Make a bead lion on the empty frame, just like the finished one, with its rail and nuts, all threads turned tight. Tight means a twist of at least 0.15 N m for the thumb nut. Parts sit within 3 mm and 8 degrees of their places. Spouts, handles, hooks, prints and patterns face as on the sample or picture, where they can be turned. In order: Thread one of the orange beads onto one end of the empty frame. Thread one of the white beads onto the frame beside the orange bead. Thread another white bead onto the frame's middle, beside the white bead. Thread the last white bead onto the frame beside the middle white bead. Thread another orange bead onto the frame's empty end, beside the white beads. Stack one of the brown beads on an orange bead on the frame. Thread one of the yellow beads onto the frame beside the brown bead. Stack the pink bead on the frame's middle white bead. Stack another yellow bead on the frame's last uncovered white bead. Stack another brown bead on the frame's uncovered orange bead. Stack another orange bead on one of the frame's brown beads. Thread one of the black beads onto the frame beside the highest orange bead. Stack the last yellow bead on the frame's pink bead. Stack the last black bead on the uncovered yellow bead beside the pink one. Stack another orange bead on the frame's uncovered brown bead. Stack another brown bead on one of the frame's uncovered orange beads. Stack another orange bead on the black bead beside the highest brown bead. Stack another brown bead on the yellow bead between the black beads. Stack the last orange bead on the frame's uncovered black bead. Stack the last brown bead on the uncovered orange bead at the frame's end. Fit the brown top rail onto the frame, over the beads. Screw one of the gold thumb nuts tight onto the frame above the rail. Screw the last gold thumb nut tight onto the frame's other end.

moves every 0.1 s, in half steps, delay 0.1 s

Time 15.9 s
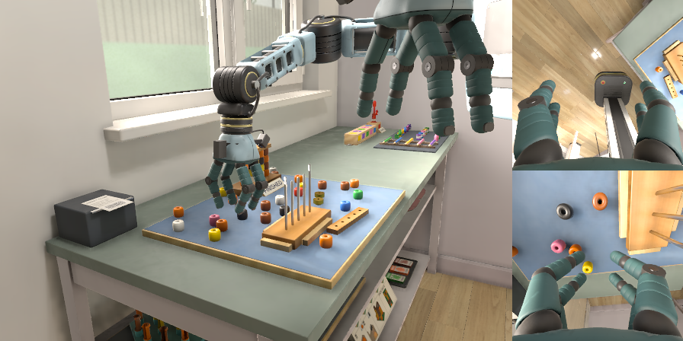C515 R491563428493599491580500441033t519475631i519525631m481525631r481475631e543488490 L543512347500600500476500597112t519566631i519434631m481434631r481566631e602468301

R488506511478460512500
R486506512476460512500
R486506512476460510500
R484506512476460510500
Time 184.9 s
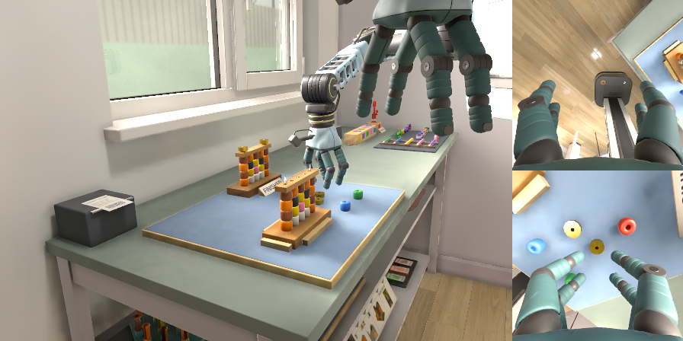C515 R544569482508600504453500588035t519474631i519526631m481526631r481474631e586490536 L543512347500600500477500597112t519566631i519434631m481434631r481566631e603468301

R502510500
R502522500
R502532500
R501532498t500505500i500495500m500495500r500505500
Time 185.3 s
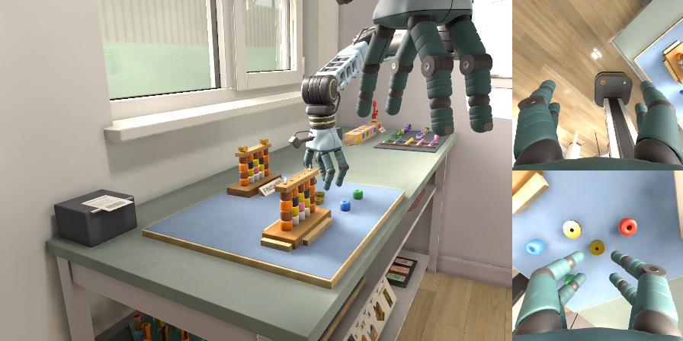C515 R544571482508600504453500588035t519474631i519526631m481526631r481474631e585490536 L543512347500600500476500597112t519566631i519434631m481434631r481566631e603468301

R501526498t500510500
R502516500t500504500i500495500r500505500
R502508500t500504500i500495500m500496500r500505500
Rt500499500i500495500m500496500r500505500
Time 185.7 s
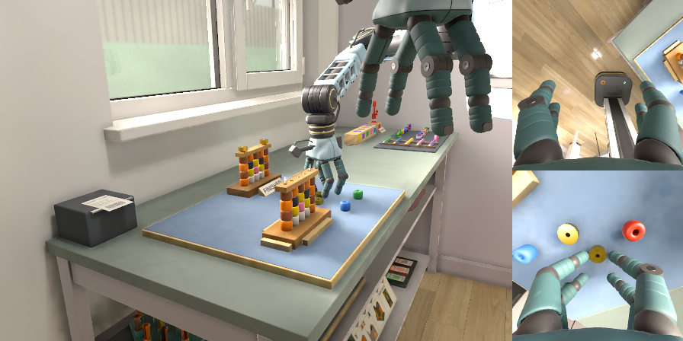C515 R544576482508600504453500588024t519481631i519521631m481521631r481479631e583491535 L543512347500600500477500597112t519566631i519434631m481434631r481566631e603468301

Ri500495500m500496500
Rt500502499i500497499m500498499r500503499
Rt500505498i500496498m500496498r500504498
Rt500505499i500498499m500498499r500502499
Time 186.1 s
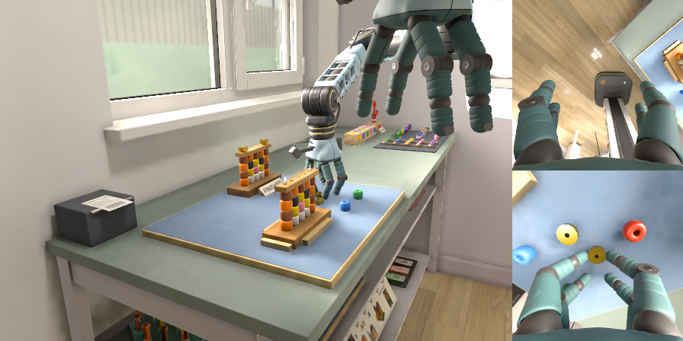C515 R544576482508600504453500588022t519480631i519518631m481518631r481483631e583491535 L543512347500600500476500597112t519566631i519434631m481434631r481566631e603468301

R501488498500496500500i500496499m500498500r500502500
R499468494500488502500r500501500
R494448485499470502500m500499500
R487438472497446505500i500494498
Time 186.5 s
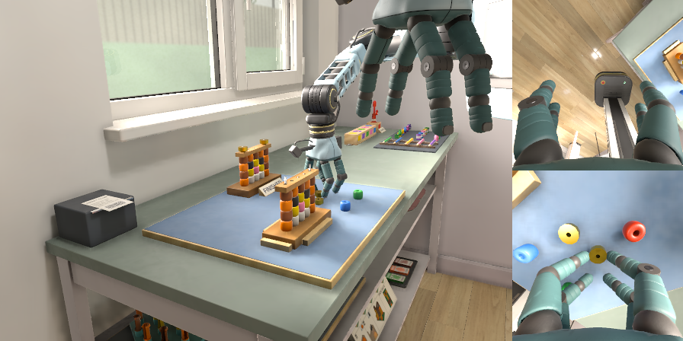C515 R544574481507600504451500587021t519482631i519519631m481515630r481485630e583491535 L542512347500600500476500597112t519566631i519434631m481434631r481566631e603468301

R480436462493426506500t500504499i500493498m500498499r500502499
R476438454493414506500i500492498m500497499r500503499
R474440453493410506500t500505499i500492498r500503499
R471442451495408503500i500491497m500497499r500503499
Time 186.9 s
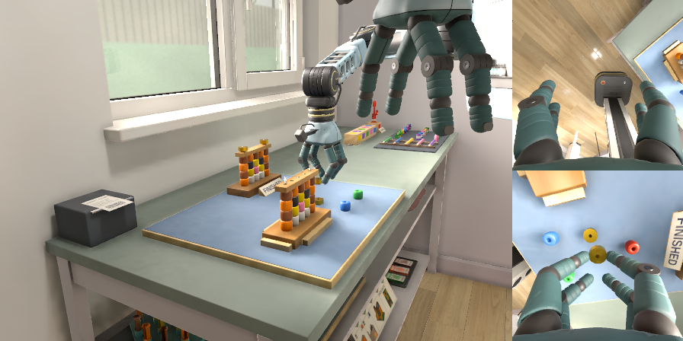C515 R540563475502600503418500558020t519482631i519519631m481513629r481487629e580489534 L543512347500600500476500597112t519566631i519434631m481434631r481566631e602468301

R471442450497408503500t500506498e452476475 Le498502500
R470442446498408500500e445470468
R469442444500410500500
R469440442502410500500
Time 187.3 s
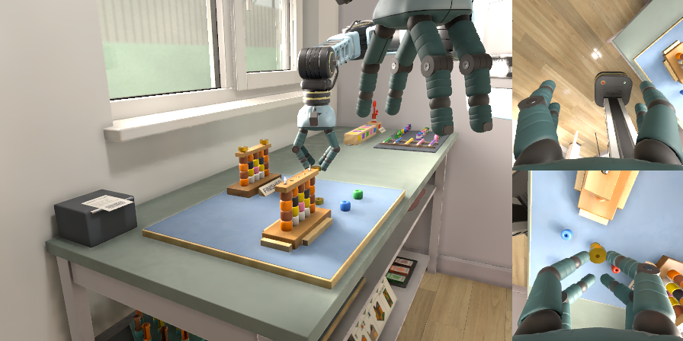C515 R536554467500600502401500514020t519482631i519519631m481511629r481489629e574486531 L543512348500600500477500597112t519566631i519434631m481434631r481566631e602468301

R470442439504410501500
R472446437505408503500
R474456438507412504500
R477470442505420505500e452476448
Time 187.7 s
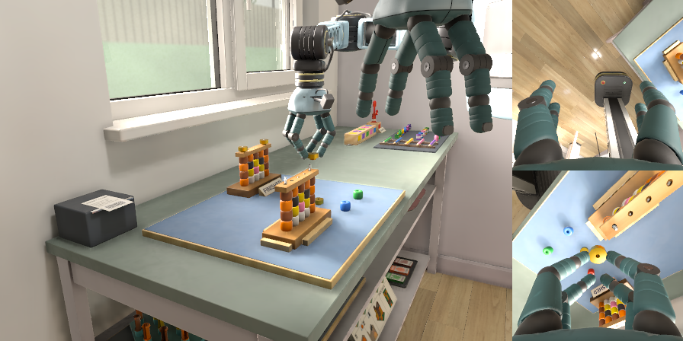C515 R530544457499600504408500461020t519483631i519519631m481511628r481489629e564481523 L543512347500600500477500597112t519566631i519434631m481434631r481566631e602468301

R482484453505436505500e462480456
R487496464503452503500e473486467
R492504477503468503500
R497508486500482502500
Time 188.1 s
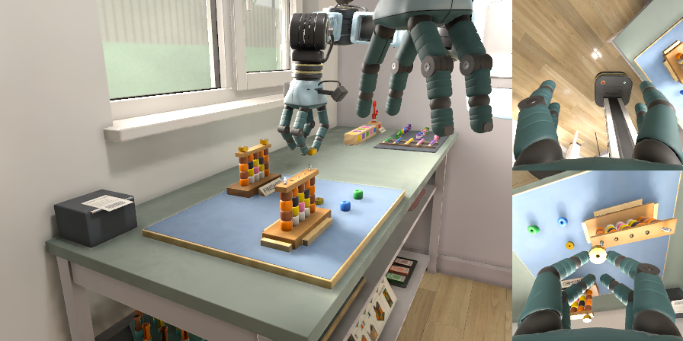C515 R526541448494600506433501426020t519483631i519519631m481511628r481489629e557477515 L543512347500600500477500597112t519566631i519434631m481434631r481566631e603468301

R500508494
hold
R502502501
hold
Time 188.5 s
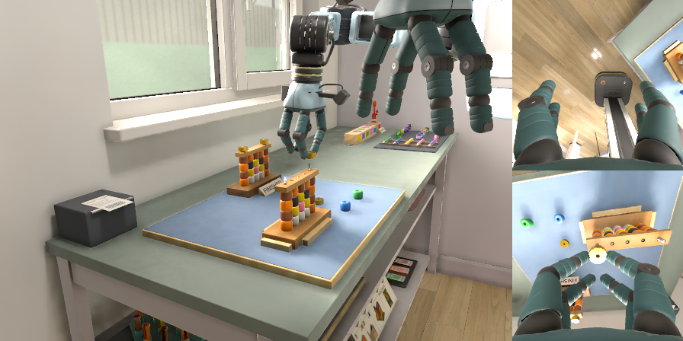C515 R526542446494600506437500422020t519483631i519519631m481511628r481489629e556477514 L543512347500600500477500597112t519566631i519434631m481434631r481566631e603468301

hold
hold
R502504501
R500510502
R500516502
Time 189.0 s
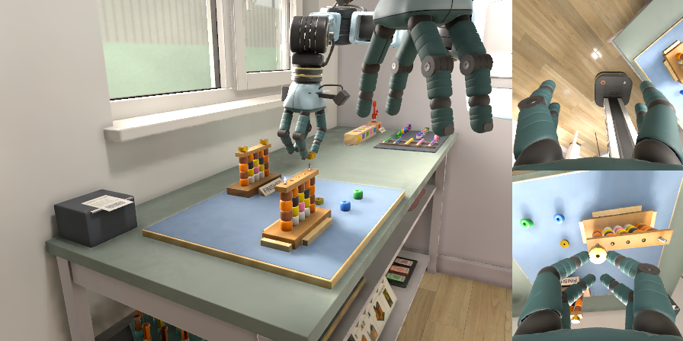C515 R526543447494600505437500422020t519483631i519519631m481511628r481489629e556478515 L543512347500600500476500597112t519566631i519434631m481434631r481566631e603468301

R500518502
R502516500
R502516500
R502514500
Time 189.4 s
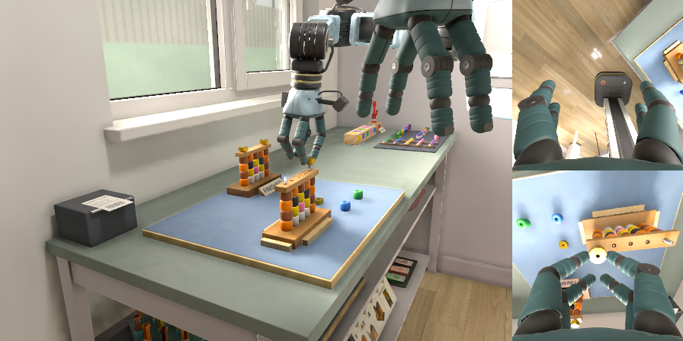C515 R525546447494600505437500422020t519483631i519519631m481511628r481489629e556479514 L543512347500600500476500597112t519566631i519434631m481434631r481566631e603468301

R502512501
hold
R502504501
hold
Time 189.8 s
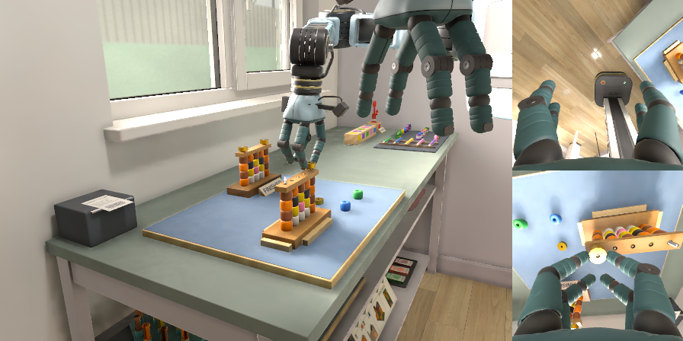C515 R525548447494600506437500422020t519483631i519519631m481511628r481489629e556479514 L543512347500600500476500597112t519566631i519434631m481434631r481566631e603468301

R502500500
hold
hold
R506500500500522500500
R509500502500550500500
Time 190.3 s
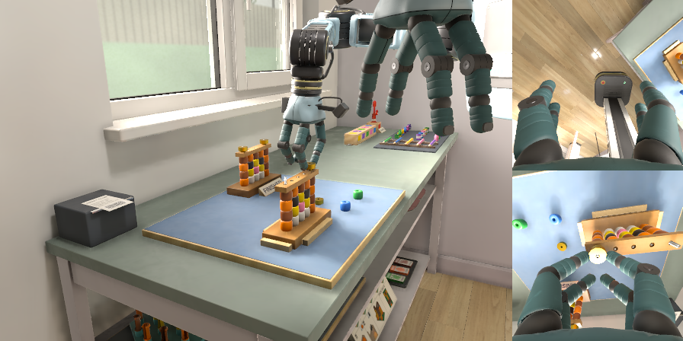C515 R525548447494600505437500422020t519482631i519519631m481511628r481489629e556479514 L543512347500600500476500597112t519566631i519434631m481434631r481566631e603468301

R514500505500588500500
R518500506500618500500e497496495
R522500505500636500500
R523498502500642500500
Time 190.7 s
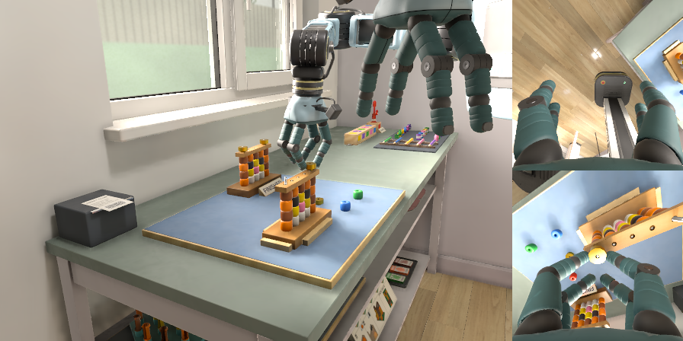C515 R528548448497600508407500464020t518482631i519518631m481511628r481489629e556479514 L543512348500600500477500597112t519566631i519434631m481434631r481566631e602468301

R522500499500644500500
R521500495502644500500e497498497
R520500489502646500500e497496497
R517500485500646500500e500496498
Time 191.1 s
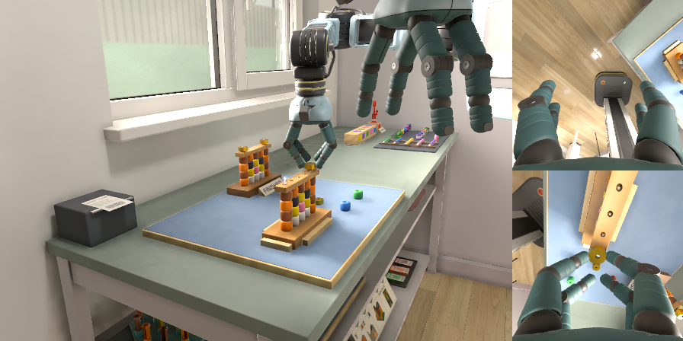C515 R531548448503600508407500536020t518482631i519518631m481511628r481489629e556480514 L543512347500600500476500597112t519566631i519434631m481434631r481566631e602468301

R512500483500646500500
R508500482500644500500
R503500481500644500500
R501500479500644500500e500498502
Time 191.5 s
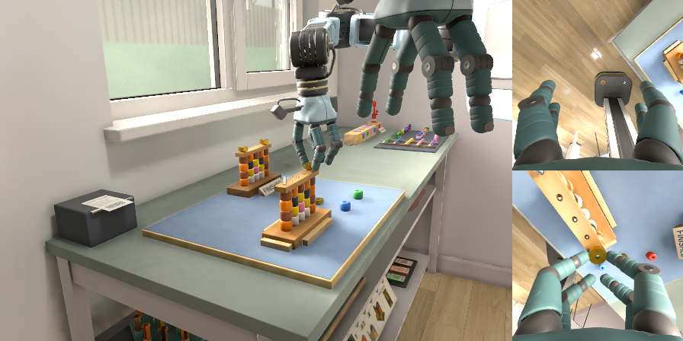C515 R534548445509600502476500597020t518482631i519518631m481511628r481489629e556480514 L543512347500600500476500597112t519566631i519434631m481434631r481566631e602468301

R497500480500646500500e500496500
R493500481500646500500e500494500
R490500484500644500500e500496500
R486500487500644500500e500496500
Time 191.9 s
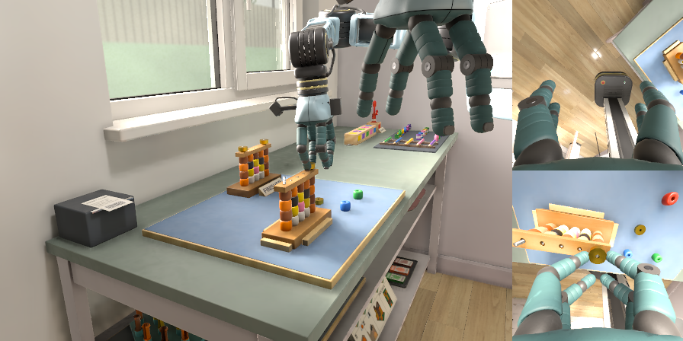C515 R533548441508600496549500587020t518482630i519518631m481511628r481489629e556479514 L543512347500600500476500597112t519566631i519434631m481434631r481566631e602468301

R484500492500644500500e500496500
R483500496500646500500e500496498
R480500501500646500500e500496498
R481500505498644500500e499498496
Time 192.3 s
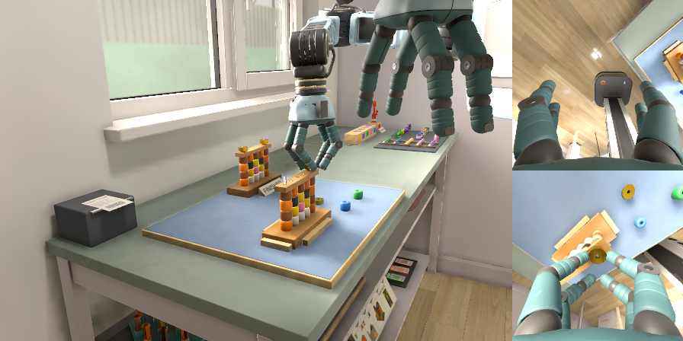C515 R530548439502600492598500521020t518482630i519518631m481511628r481489629e556478514 L543512347500600500476500597112t519566631i519434631m481434631r481566631e603468301

R482500509498644500500e499498496
R484500512500644500500e500494500
R487500516500646500500
R490500517500642500500
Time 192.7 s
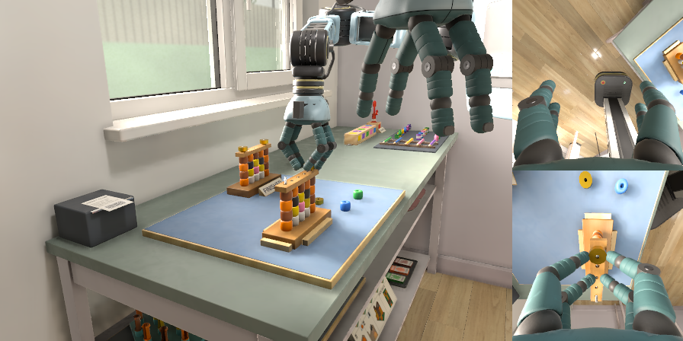C515 R526548440494600494574500432020t518482630i519519631m481511628r481489629e556477514 L543512347500600500476500597112t519566631i519434631m481434631r481566631e603468301

R494500518500622500500
R499500513500590500500t500504499i500494498
R501500506500534500500t500501500i500498500
R503500497500480502500t500499500i500501500m500501500r500499500
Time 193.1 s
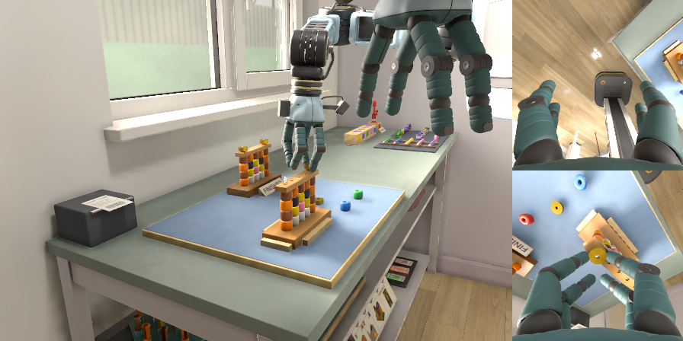C515 R525548443492600498520500402020t518482630i519519631m481511628r481489629e556477514 L543512347500600500477500597112t519566631i519434631m481434631r481566631e603468301

R505500488500426502500t500497500i500503500m500503500r500496500e500494500
R509498485500392500500t500495500i500505500m500506501r500494501
R513496484500372500500t500493500i500507500m500510502r500489502
R517494485500366500500t500496500i500504500m500510502r500490502
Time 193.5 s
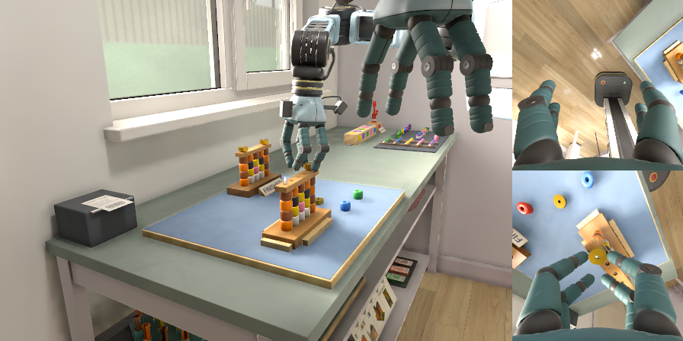C515 R525548441493600495554500416028t518478631i519522631m481515629r481486629e556477514 L543512347500600500476500597112t519566631i519434631m481434631r481566631e603468301

R518492489500364500500t500498500m500509501r500491501
R520492491500362500500m500506501r500494501e500498502
R522494497500362500500
R522496499500362500500
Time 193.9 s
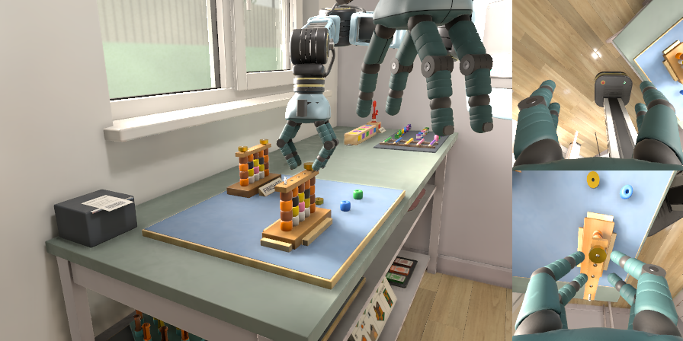C515 R528547439498600492596500471034t518475631i519525631m481524630r481476630e556478514 L543512347500600500476500597112t519566631i519434631m481434631r481566631e603468301

R522498505500364500500
R520498507500364500500
R517500512500364500500e497502497
R516498515500362500500e497500497
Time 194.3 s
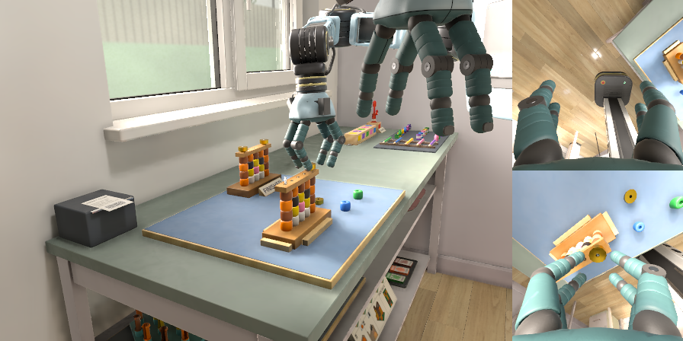C515 R532547440505600493582500558034t518475631i519525631m481525631r481475631e556479514 L543512347500600500476500597112t519566631i519434631m481434631r481566631e603468301

R513498517500362500500e497500495
R509498518500362500500e497502497
R505500519500364500500e497502497
R501500520500364500500e497502495
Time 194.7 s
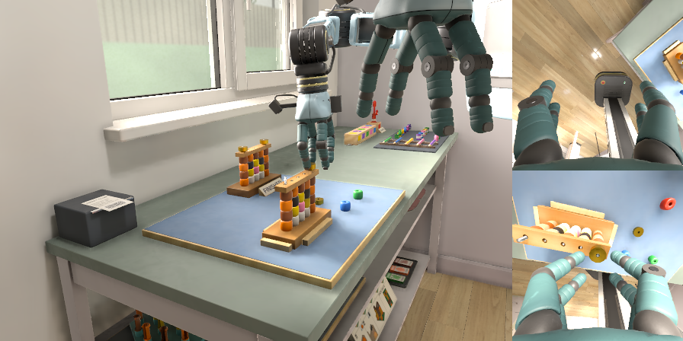C515 R534547443508600498524500597034t518475631i519525631m481525631r481475631e556479514 L543512347500600500477500597112t519566631i519434631m481434631r481566631e603468301

R497500519500364500500e497502497
R492500518500362500500e497502497
R490498517500362500500e500500500
R487498514500364500500e500498500
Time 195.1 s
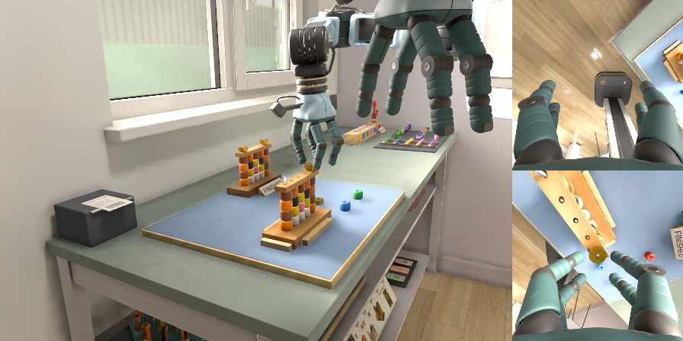C515 R533547446507600505447500585034t518475631i519525631m481525631r481475631e556479514 L543512347500600500476500597112t519566631i519434631m481434631r481566631e603468301

R486498510500364500500e500500500
R483500506500364500500e497502497
R482502502500362500500e497502497
R481502499500362500500e497500497
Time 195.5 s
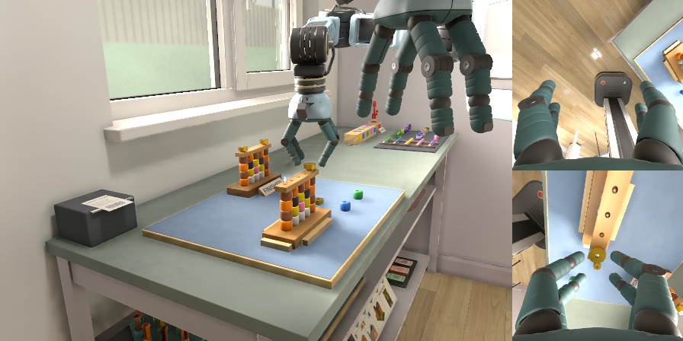C515 R530547448501600509401500510034t518475631i519525631m481525631r481475631e556479514 L543512347500600500477500597112t519566631i519434631m481434631r481566631e603468301

R483504496500364502500e500502500
R485504491500368502500t500504500i500495500m500495500r500505500e500500500
R489504490500386502500
R492502492500410500500t500504500r500505500
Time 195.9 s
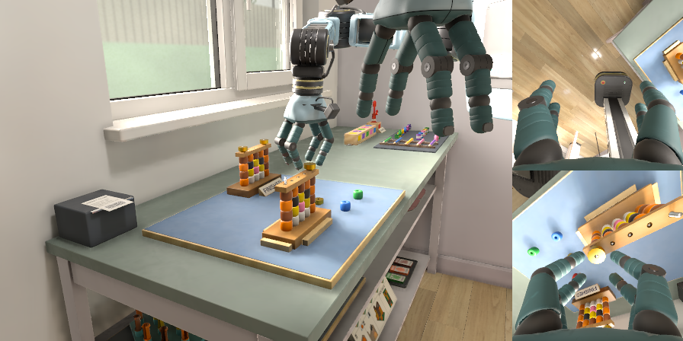C515 R526548447494600507423500436030t518477631i519523631m481523631r481477631e556479514 L543512347500600500476500597112t519566631i519434631m481434631r481566631e603468301

R497502495500446500500t500504500i500495500m500495500r500505500
R500500498500474500500t500504500i500495500m500496500r500505500
Rt500502500m500496500
Rt500502499i500496499m500497499r500503499
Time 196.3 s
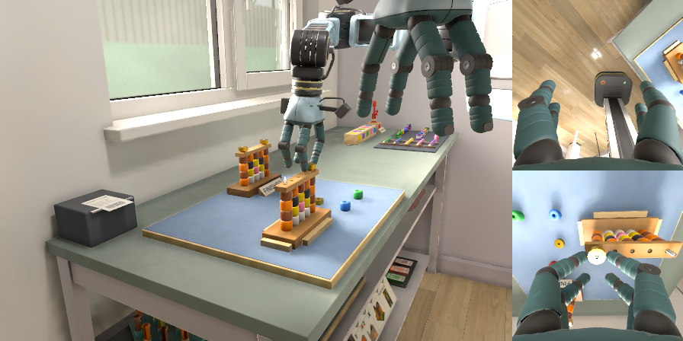C515 R525548446493600505447500415022t518480631i519519631m481518631r481482631e556480514 L543512347500600500476500597112t519566631i519434631m481434631r481566631e603468301

Rt500503499i500494498m500495498r500505498
Rt500506499i500492498m500494498r500506498
R502500500500502500500i500492498
R505500503500520500500
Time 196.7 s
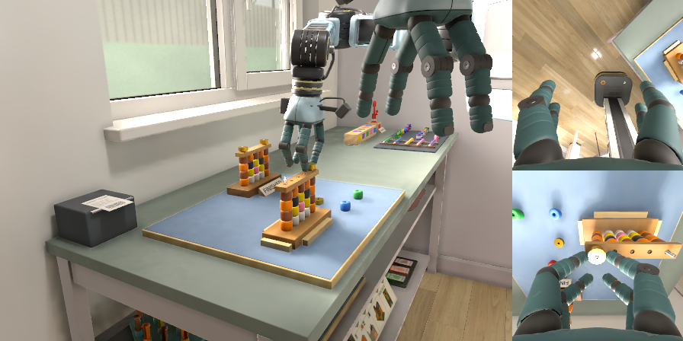C515 R525548446492600505447500415021t518481631i519518631m481514629r481486630e556480514 L543512347500600500476500597112t519566631i519434631m481434631r481566631e603468301

R505500505500544500500t500505498i500492497r500502499
R510500508500580500500
R515500509500608500500m500499499
R518498508500628500500r500501500e497498497
